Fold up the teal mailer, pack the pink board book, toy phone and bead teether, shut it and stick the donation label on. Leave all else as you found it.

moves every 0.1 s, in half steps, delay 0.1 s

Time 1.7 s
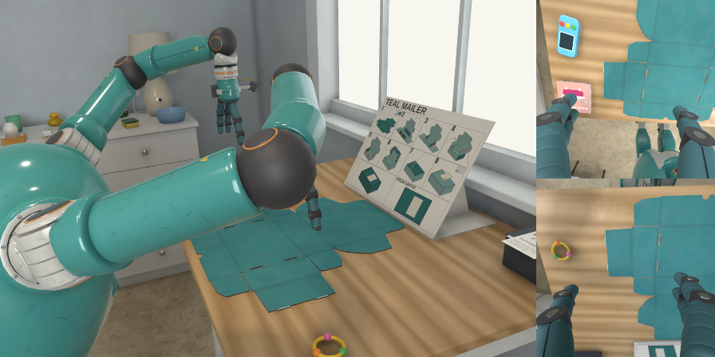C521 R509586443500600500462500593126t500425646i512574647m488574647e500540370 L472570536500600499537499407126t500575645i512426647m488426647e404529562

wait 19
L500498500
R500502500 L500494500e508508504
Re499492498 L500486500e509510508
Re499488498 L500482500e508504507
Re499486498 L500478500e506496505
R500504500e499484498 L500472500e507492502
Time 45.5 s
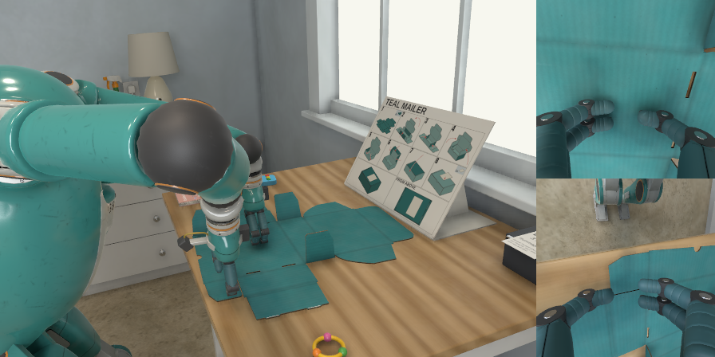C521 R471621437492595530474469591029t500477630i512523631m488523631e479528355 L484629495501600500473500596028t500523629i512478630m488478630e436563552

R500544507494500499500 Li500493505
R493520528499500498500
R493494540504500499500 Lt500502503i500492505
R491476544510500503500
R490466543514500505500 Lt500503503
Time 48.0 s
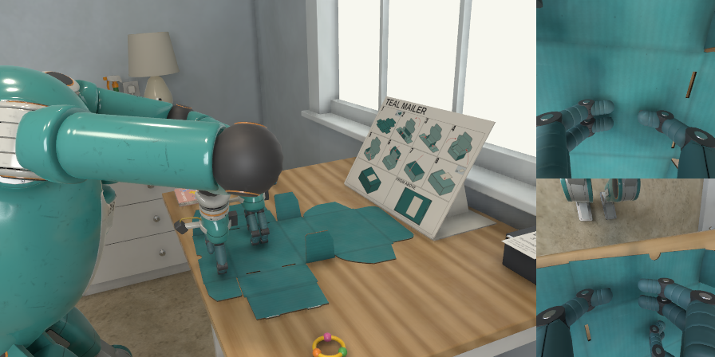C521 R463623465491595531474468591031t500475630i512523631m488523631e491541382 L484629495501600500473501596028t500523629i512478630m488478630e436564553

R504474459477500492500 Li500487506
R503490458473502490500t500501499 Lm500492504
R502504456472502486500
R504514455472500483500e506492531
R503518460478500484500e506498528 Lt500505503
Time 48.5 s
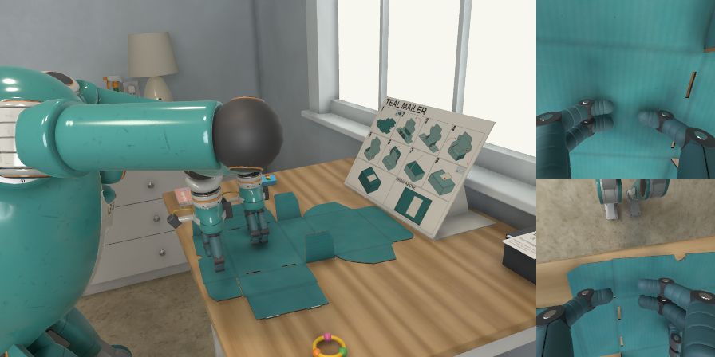C521 R464619455499599512473488596030t500476630i512523631m488523631e492533384 L484629495501600500473501596028t500523629i512478630m488478630e436564553

R503512480488500491500 Li500487506
R501506494
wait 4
R503502500
hold
R503502500 Li500487506
hold
hold
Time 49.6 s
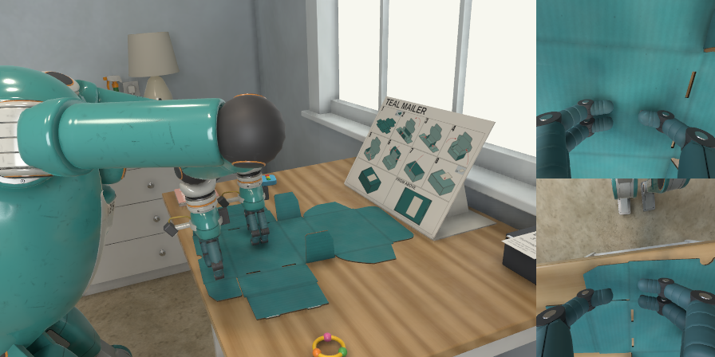C521 R465622449507600502472500596030t500476629i512523631m488523631e493533387 L484629495501600500473501596029t500524630i512478630m488477631e436564553

R501498522513500508500
R502494543525500514500
R503492550532500516500 Lt500504503
R503490548531500514500
R506482535525502514500 Li500486506
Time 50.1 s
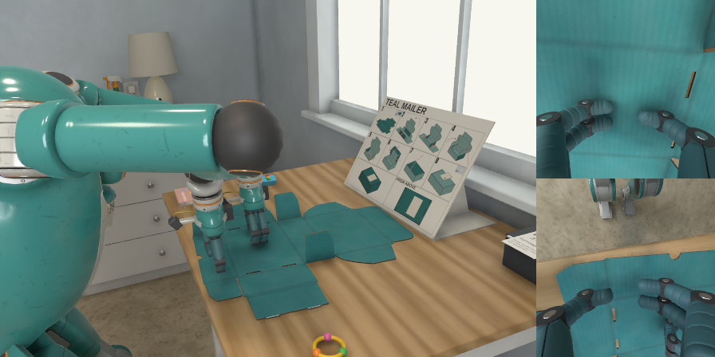C521 R464620458497598520474480594030t500476629i512523631m488523631e492534383 L484629495501600500473501596029t500524630i512477630m488477631e436564553

R513474518517502510500
R521464484502500503500
R525462454492500499500
R522472426485500496500e477454450 Lm500493503
R519488411483500498500
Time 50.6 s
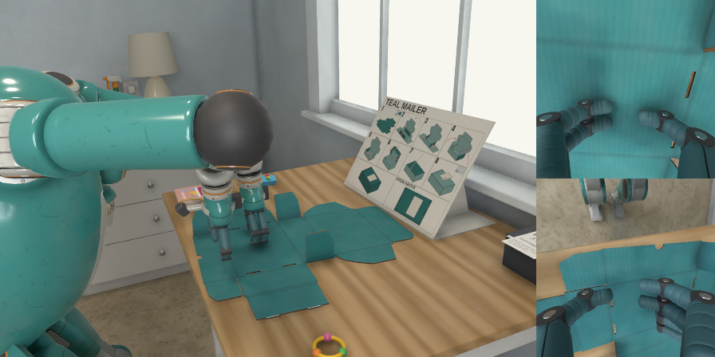C521 R468612455494597525475475594030t500476629i512523631m488523631e489529374 L484629495501600500473501596029t500524630i512477630m488477631e436564553

R515508416483500498500 Lt500504502
R512528429486500498500
R508554451492500499500 Li500487506
R508574474
R504576492 Lm500494503
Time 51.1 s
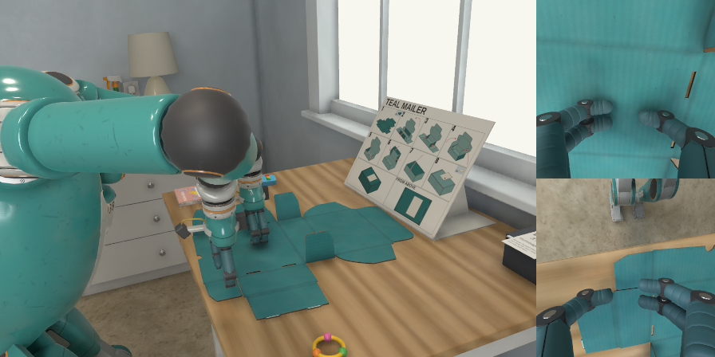C521 R471619437496599514475486596030t500476629i512523631m488523631e483527362 L484629495501600499473501596030t500524629i512477630m488477631e436563553

R503560500
R501538504e509520518 Lt500503502
R499520508 Lm500495503
R497508520t500500501 Li500488506
R495506526500500500500
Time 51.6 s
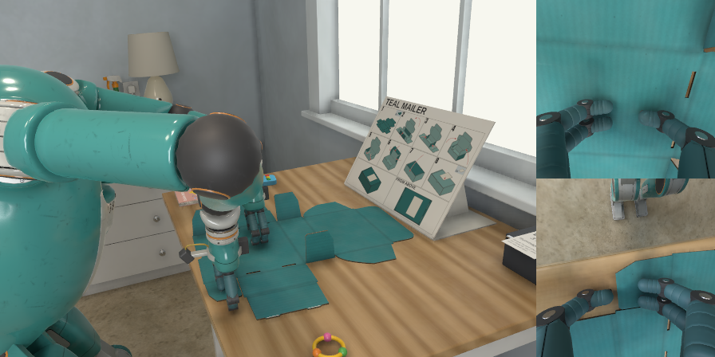C521 R471629437496599513475486596029t500477628i512523631m488523631e485534365 L484629495501600499473501596030t500524629i512477630m488477631e436563553

R497506520t500500503
R500506513
Lt500502502
hold
Rt500504502
R500504507t500505503 Lm500496504
